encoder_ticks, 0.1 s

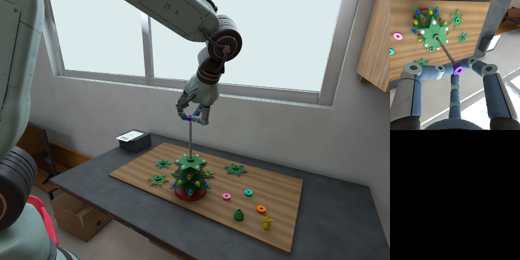R joints 25 6 105 38 69 -109, 431 -54 288, 19 49 -85, 32 79 52, 20, tips 0 -12 132, 18 10 147, -18 10 147. Torso joints 278. Base. Camera -35 -435 482, 73 58 -36, 62 -78 0
2335,2116,3239,2475,2838,808,20,0,-12,132,18,10,147,-18,10,147,278,0,0,2048

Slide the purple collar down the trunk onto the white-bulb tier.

2335,2119,3245,2477,2830,803,5,0,-12,132,10,9,144,-10,9,144,278,0,0,2048
